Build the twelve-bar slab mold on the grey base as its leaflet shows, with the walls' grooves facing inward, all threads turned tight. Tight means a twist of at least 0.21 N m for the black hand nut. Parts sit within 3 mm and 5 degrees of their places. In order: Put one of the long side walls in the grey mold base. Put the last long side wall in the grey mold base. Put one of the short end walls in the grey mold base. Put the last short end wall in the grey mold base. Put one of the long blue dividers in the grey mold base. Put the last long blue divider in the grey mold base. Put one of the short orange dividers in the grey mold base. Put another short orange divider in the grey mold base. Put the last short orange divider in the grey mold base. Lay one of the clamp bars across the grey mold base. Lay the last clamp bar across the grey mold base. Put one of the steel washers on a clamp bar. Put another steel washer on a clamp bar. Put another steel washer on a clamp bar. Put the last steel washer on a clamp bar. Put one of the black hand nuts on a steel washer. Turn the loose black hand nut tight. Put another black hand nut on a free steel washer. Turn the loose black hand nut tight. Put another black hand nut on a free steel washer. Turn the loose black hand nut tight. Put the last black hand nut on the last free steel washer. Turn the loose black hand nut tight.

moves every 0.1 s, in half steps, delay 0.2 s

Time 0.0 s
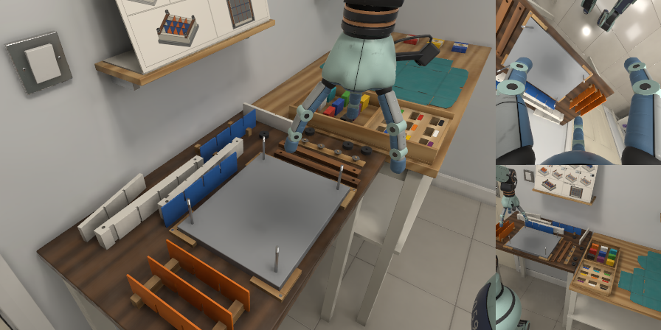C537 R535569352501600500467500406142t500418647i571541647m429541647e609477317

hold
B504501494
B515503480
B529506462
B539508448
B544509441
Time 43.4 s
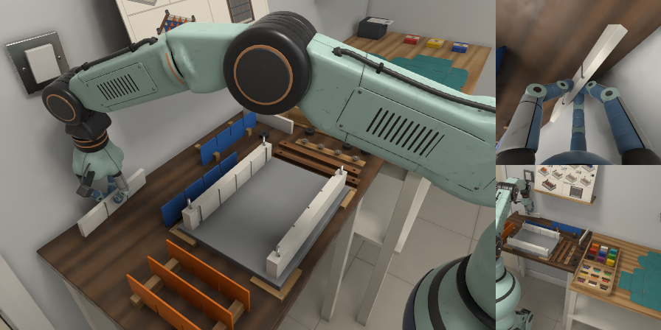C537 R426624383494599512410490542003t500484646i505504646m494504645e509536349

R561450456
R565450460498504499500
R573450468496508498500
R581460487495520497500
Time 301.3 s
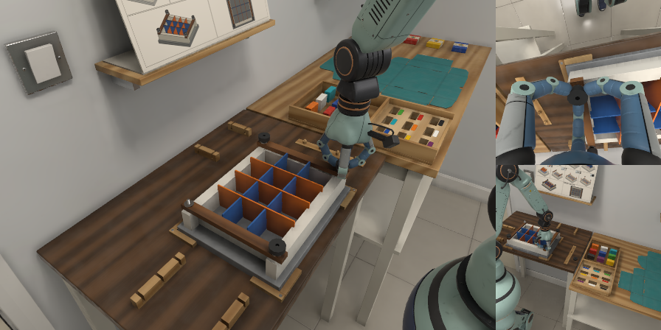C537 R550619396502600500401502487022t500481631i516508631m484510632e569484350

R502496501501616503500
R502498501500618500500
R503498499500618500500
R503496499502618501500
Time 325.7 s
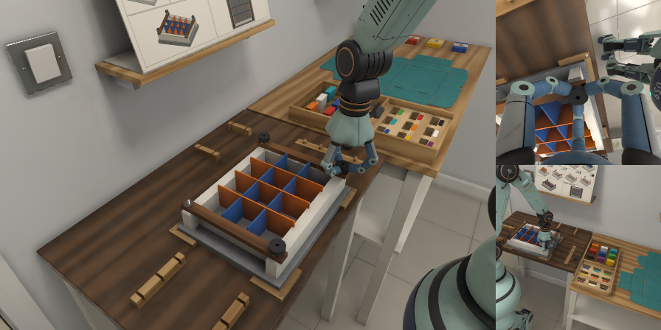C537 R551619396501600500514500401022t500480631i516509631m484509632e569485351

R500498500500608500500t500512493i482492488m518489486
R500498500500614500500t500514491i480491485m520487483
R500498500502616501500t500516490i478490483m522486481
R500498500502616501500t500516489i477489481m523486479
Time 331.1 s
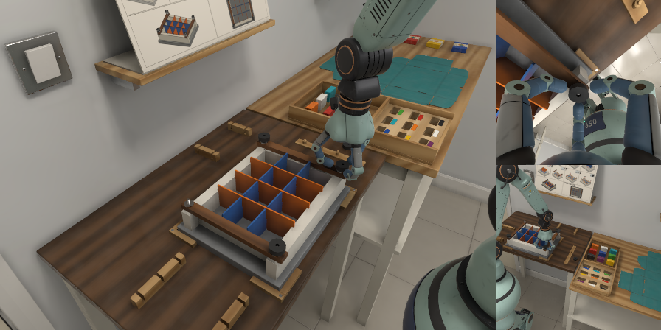C537 R550617396501600500594499465038t500473633i523514632m476514632e569484349

R522502566500450500500
R523516573500444500500
R524522575501442498500
R525522574501442498500
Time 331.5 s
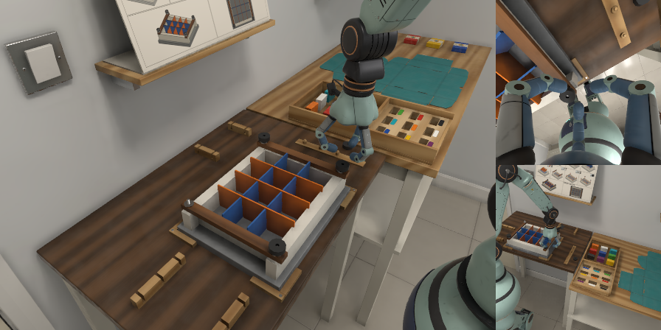C537 R554613405500600500599500489038t500473633i523514632m476514632e571484351

R525522574501442498500
R525522574502442501500
R526522576502440501500
R527522574503440499500
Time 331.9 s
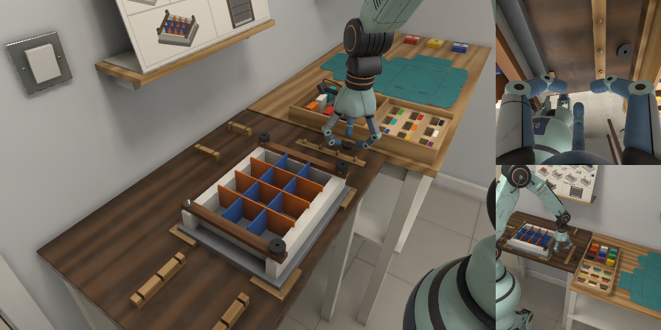C537 R559618422501600499594499533038t500473633i523514632m476514632e571491365

R524524571501442498500
R524526566501446498500
R516534545502464501500
R507540523502482501500
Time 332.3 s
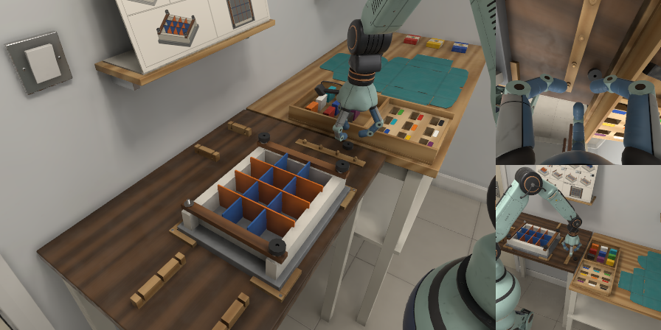C537 R565623438501600500571500571038t500473633i523514632m476514632e572499377

R501526507
hold
hold
R501516498
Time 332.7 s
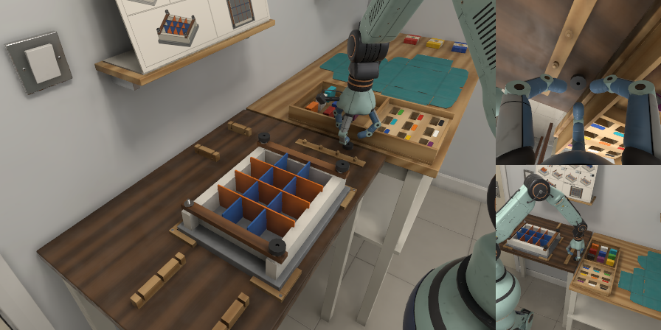C537 R567630445500600500557500582038t500473633i523514632m476514632e573505384

R501530498
R501534498
R500528500
R500516500
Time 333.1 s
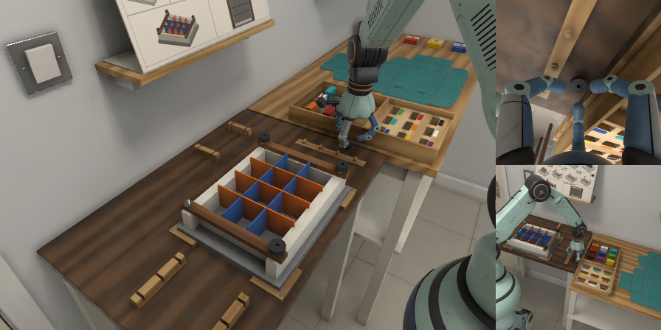C537 R567633444500600500557500582038t500473633i523514632m476514632e572506386

hold
R500500500
hold
Rt500505500i496497500m504497500
hold
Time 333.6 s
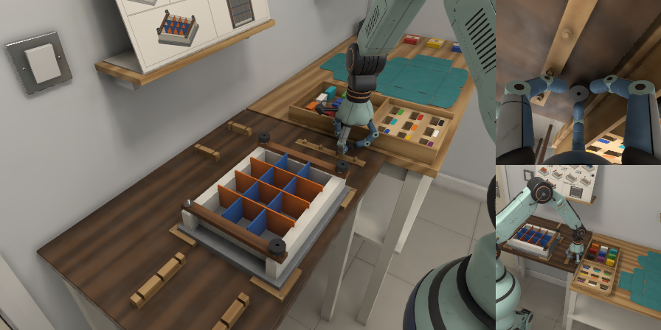C537 R567637444500600500557500582038t500473633i523514632m476514632e572509387

hold
Rt500503500i496498500m504498500
Ri496498500m504498500
Rt500503500i496498500m504498500
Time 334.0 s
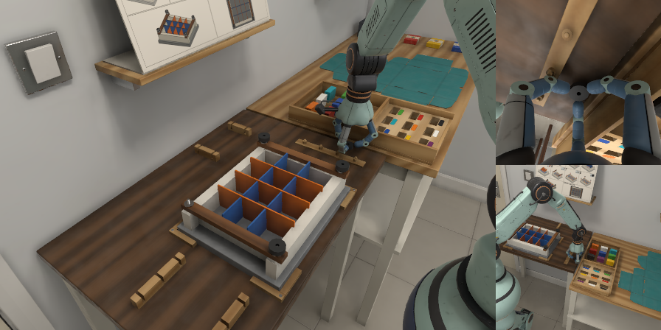C537 R567637444500600500557500582029t500478633i520511632m480511632e572509387

Rt500499500i499500500m501500500
Rt500501499i497498498m503498498
Rt500504497i493496495m507496495
Rt500506496i491495494m509495494
R500498500
R500490500
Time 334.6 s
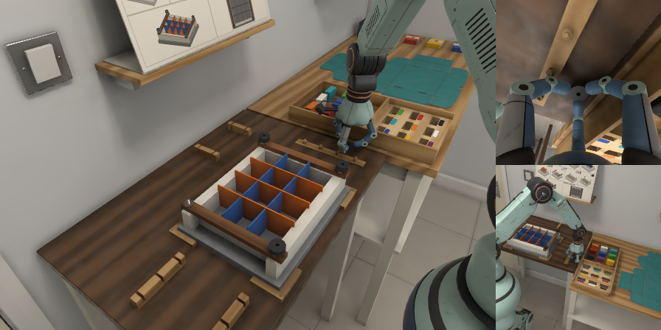C537 R567637444500600500557500582025t500479632i517510632m482510632e572509387

R498480499500498500500
R488476492500486500500
R477476483500470500500
R464474472500454500500
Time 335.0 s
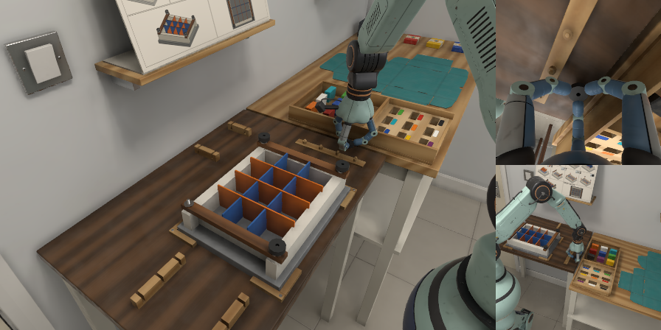C537 R567635444500600500557499582024t500480631i517509632m483510632e572507386

R456474466500442500500
R453472463498438499500
R453472463498436499500
R453472465500436500500
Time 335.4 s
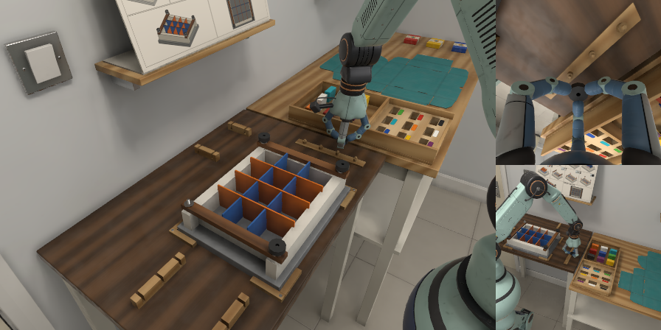C537 R560629439500600501527499596024t500480631i517509632m483510632e569502380

R453472465500438500500
R453472463498438499500
R453472465498438499500
R453474465498438499500
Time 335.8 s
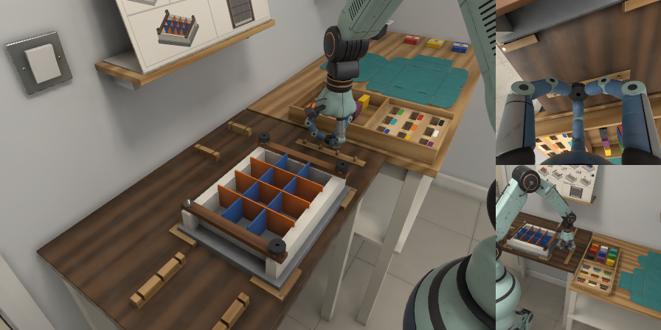C537 R549623431500600501478499598024t500480631i517509632m483510632e566497372

R454472465500438500500
R454472465500438500500
R453472463500438500500
R453472463498438499500
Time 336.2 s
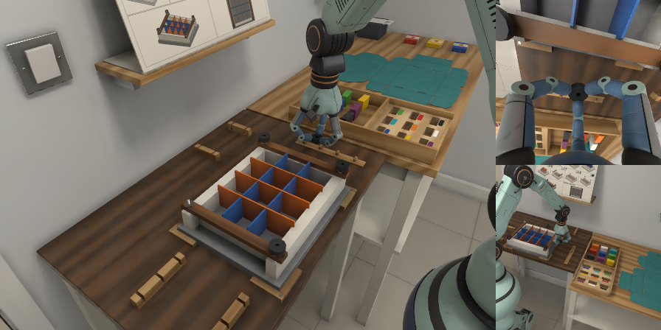C537 R539617423500600501436500576024t500480631i517509632m483510632e563493365

R453474465498436499500
R453476465500436500500
R453478465500438500500
R452480462498438499500
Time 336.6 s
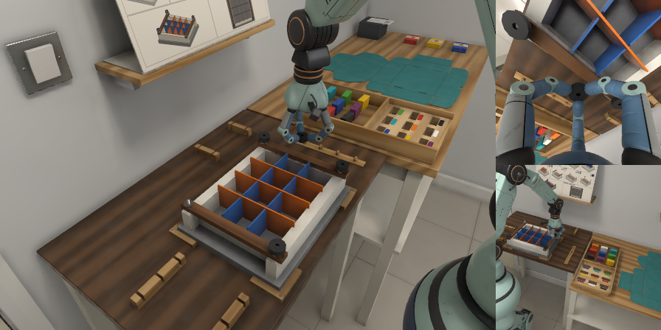C537 R529611415501600501407500537024t500480631i517509632m483510632e561490358

R453484463498438499500
R453488465500436500500
R453492465500436500500
R452494462500436500500
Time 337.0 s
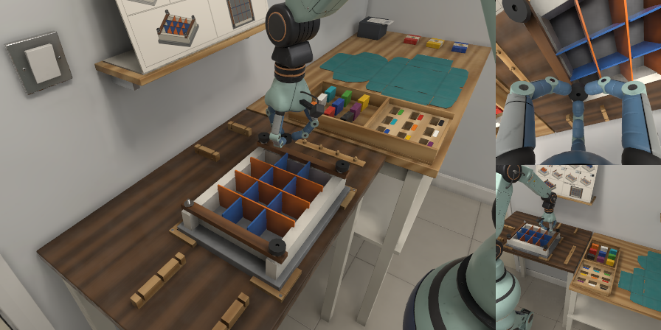C537 R518606407501600501400501490024t500480631i517509632m483510632e559489353

R453496465500438500500
R453500465498438499500
R454502465498438499500
R453504465499438502500
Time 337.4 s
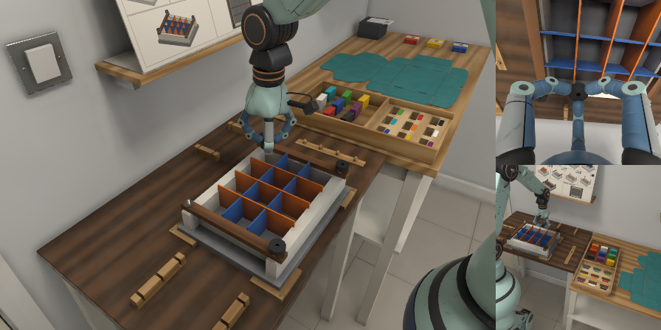C537 R508605399501600501417501444024t500480631i517509632m483510632e556489350

R453504463499438502500
R453502463500436500500t500504498m508495495
R453502463500438500500
R453502463500438500500
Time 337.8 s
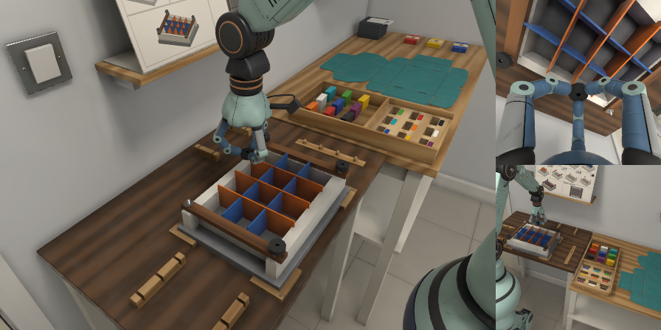C537 R497606391500600501453501412024t500480631i517509632m483510632e552490348

R453502465500436500500
R453502465500436500500
R453504463500438500500
R455504464500438500500
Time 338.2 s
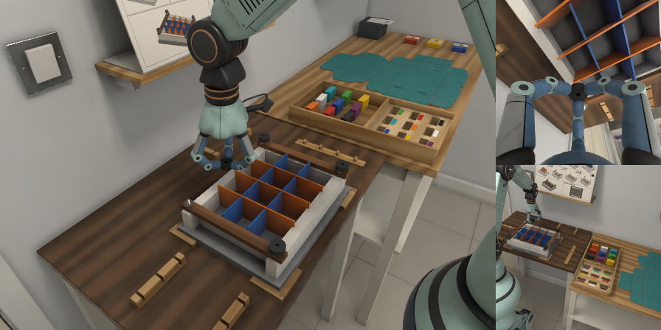C537 R487606383500600501499501400024t500480632i517509632m483509632e547492347

R454502465499438502500
R453504465499438502500
R456508466500442500500
R469522477500458500500
